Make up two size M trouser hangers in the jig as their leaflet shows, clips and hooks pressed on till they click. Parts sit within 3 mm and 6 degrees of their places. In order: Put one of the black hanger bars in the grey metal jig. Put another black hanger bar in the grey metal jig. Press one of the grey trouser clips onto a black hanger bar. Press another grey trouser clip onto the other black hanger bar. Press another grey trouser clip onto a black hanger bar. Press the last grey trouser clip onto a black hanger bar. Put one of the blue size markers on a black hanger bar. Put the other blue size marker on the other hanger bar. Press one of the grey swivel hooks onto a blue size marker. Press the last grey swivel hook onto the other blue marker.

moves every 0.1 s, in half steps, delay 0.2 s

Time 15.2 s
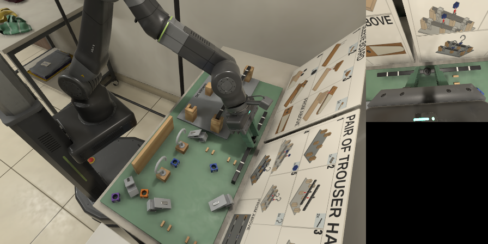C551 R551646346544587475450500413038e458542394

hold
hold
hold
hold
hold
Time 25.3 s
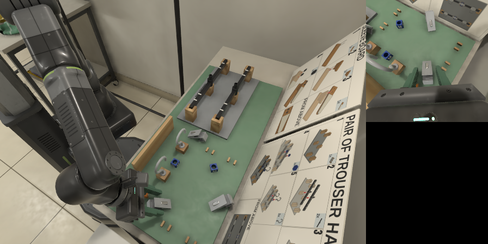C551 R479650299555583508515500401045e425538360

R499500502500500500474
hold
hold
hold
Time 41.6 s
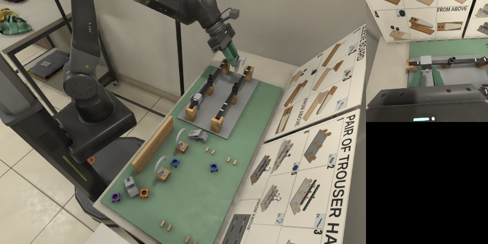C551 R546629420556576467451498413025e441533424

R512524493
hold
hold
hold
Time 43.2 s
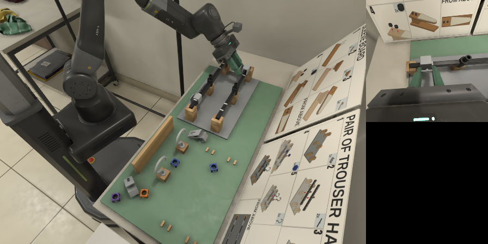C551 R551637418558575467450500413025e447536424

R497510501
hold
hold
hold
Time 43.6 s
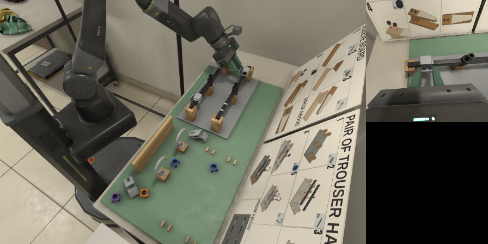C551 R551639418558575467450500413025e449537425

R496508499
R496518499
R498522499502500501500
R500520500502500504500
R501522498501500506500
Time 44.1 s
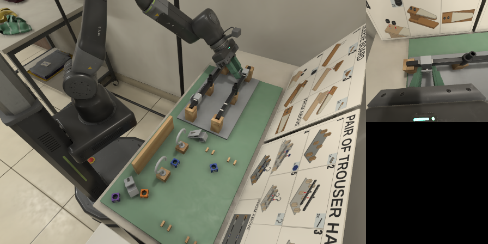C551 R551641418558575467450500413025e450537425

R501528498503500507500
R501530498504500508500
R501526498
R498516499504500505500
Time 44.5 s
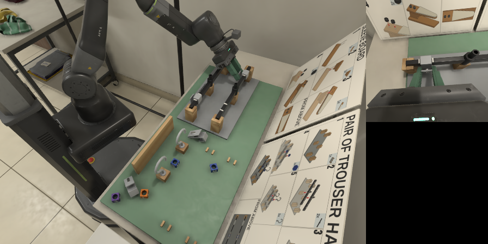C551 R551643418558574466450500413025e452538425

R498506499501500503500
R497496501502500501500
R497490501
R497488501500500500500
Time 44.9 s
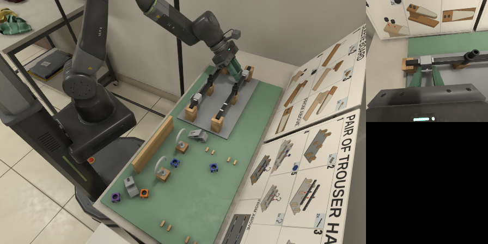C551 R551643418558574466450500413025e451538425

hold
hold
hold
R498502499
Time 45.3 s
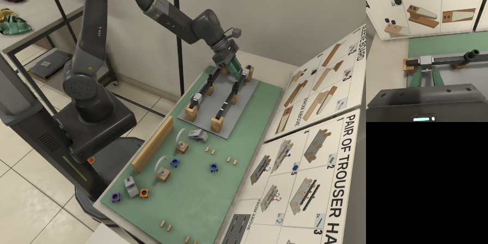C551 R551641418558575467450500413025e450537425

R498506499
R497504501
R497500501498500499510
R497498501498500499509
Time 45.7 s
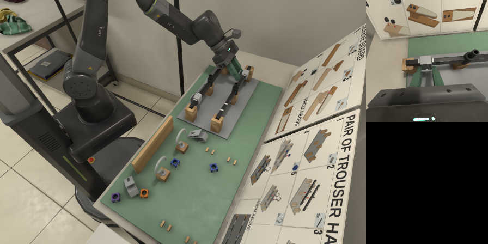C551 R551643418558575467450500413025e451538425

R497498501500500500500
hold
hold
hold
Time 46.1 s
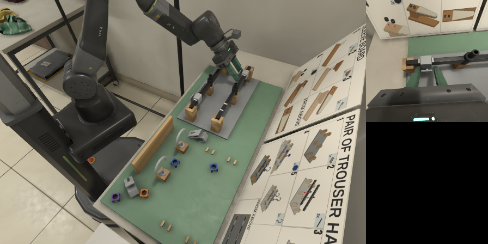C551 R551643418558575467450500413034e451538425

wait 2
R489472502
R480448501502500501500
R463442480507500512500
R452454449510500524504
R444476419515498534500
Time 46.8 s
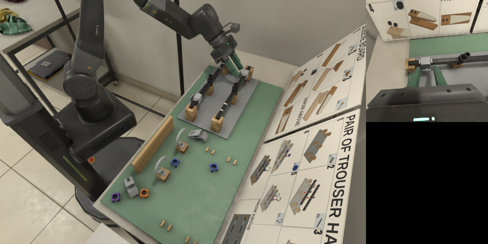C551 R548636418557576467450500413034e447535424

R438496403520498542506
R434504393522496546500
R434502393522496546500
R434502393522496546500
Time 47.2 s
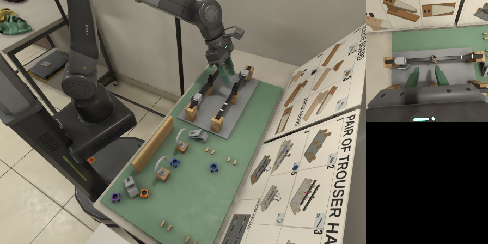C551 R536632400535591479452498413040e437530417

R434502393522496546504
R434500393522496546500
R434498393522498546500
R435500396522498543500
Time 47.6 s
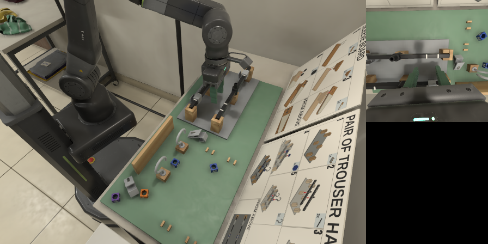C551 R522632378504600497456499410044e440531406

R440506407521498541500
R456522437514498529500
R471536468506498516503
R483526489
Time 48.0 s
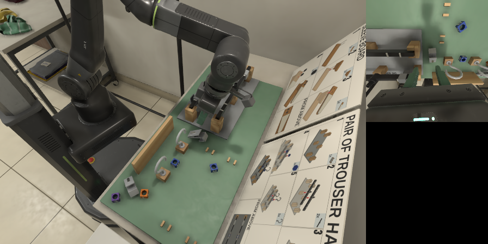C551 R510633358475596513458501409044e450537393

R494510498
hold
hold
hold
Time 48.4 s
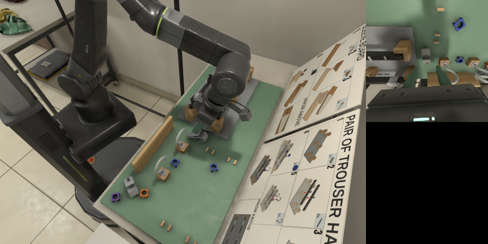C551 R507637355470594514459501409047e453540389

hold
hold
hold
R499500502
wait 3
R496518502
R493536503499500502500
R491542503
R492538504
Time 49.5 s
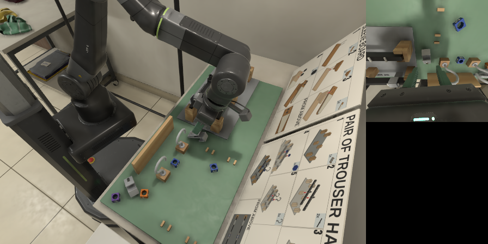C551 R507640355470594514459500409047e455541389

R493532503
R493528503
R496516502
hold
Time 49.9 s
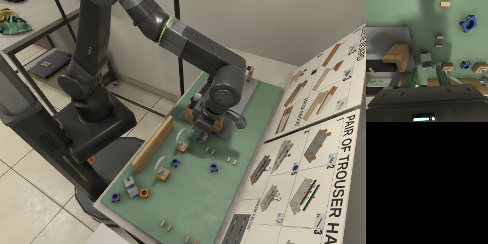C551 R506648356469594513459500409047e457542389

hold
R497498501500500500460
R497498501500500500460
R497498501500500500460
R499500502500500500462
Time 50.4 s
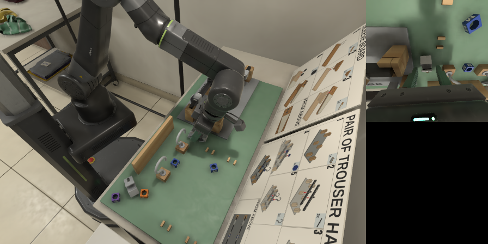C551 R505650356469594513459500409047e457543388

hold
hold
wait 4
R498472503
R500442507499500497500
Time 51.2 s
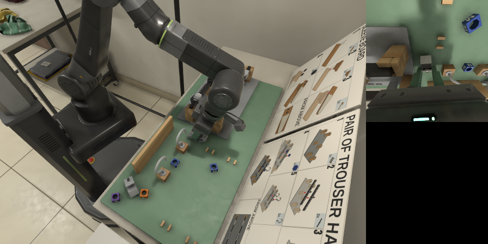C551 R505650356469594513459499409025e458543388

R503416521496500492500
R507404536493500488500
R508398549491502484500
R512398558489502481500
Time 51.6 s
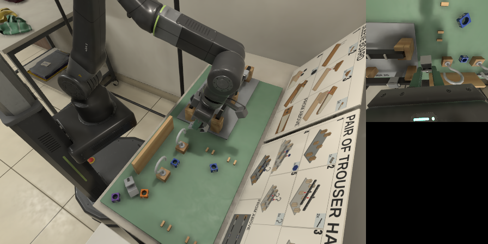C551 R506637359473596511459499409025e452538391

R513406574486502474500
R519420587484502470500
R521444601482504466500
R523464609481504461500
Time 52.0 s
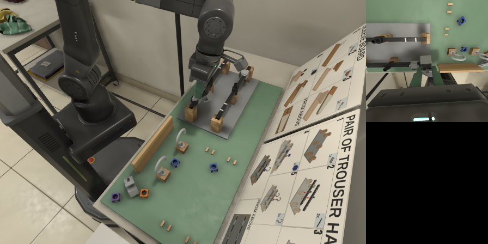C551 R509616373489599502457497410025e435529401

R524480615480504458500
R526492616480502458500
R526504616482502459500
R524514615482502459500
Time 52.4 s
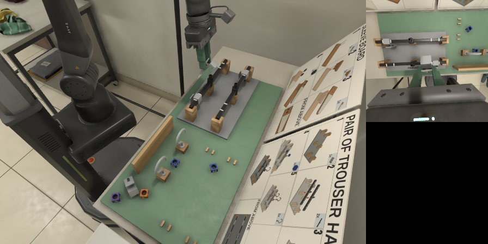C551 R516609400521597485453496412025e416524412

R523534609483502460500
R521554601484502463500
R520568581487502469500
R520574564490500476500
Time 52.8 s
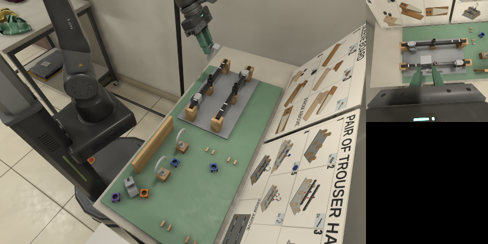C551 R521615423547584471450498413025e415524417

R520570538494500484500
R520562516497500491500
R521552497
R520544492
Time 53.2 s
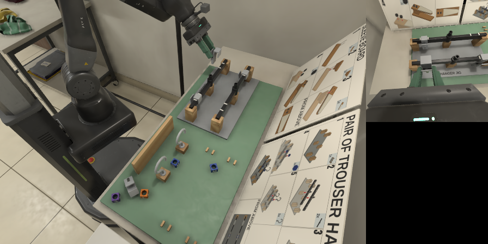C551 R525630433557575467450500413025e427528425

R510526492
hold
hold
R498498499
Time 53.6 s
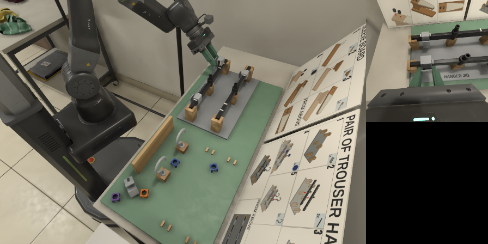C551 R528636432557575467450500413025e433530427

hold
hold
hold
R499498497
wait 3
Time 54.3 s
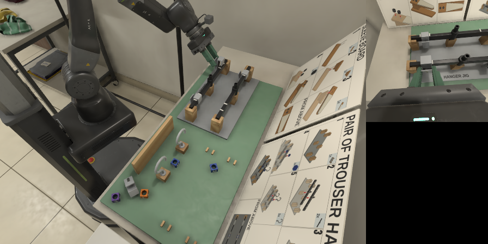C551 R528636431557575467450500413025e433530427

R502504497
R506508494
R505510496
R501510498499500497500
R498510499
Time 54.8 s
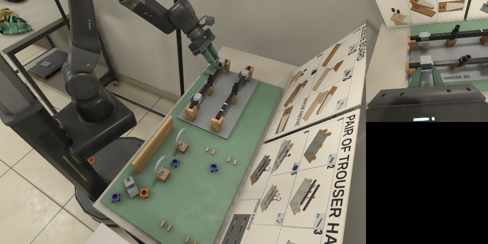C551 R529637431557575467450500413025e434530427

R498510499
R498506499
hold
hold
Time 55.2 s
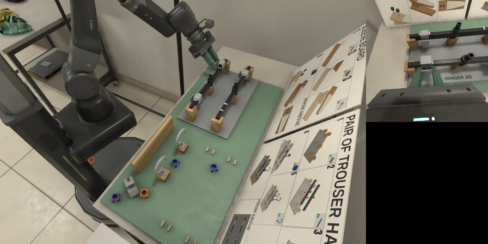C551 R529639431558574466450500413025e436531428

R497510501
R497520501
R498522499501500503500
R501518498502500504500
R501522498503500507500
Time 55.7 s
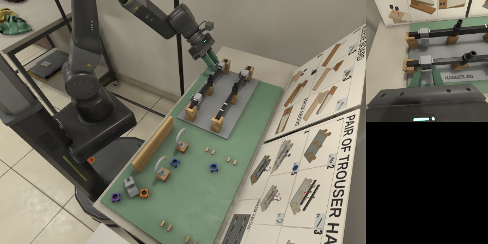C551 R529642431558574466450500414025e438532429

R501530498504500508500
hold
hold
R499518497503500507500
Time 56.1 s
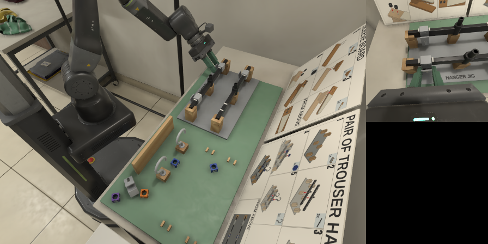C551 R529643431558574466450500414025e439532429

R498506499502500504500
R498498499501500503500
R498490499
R498490499500500500500
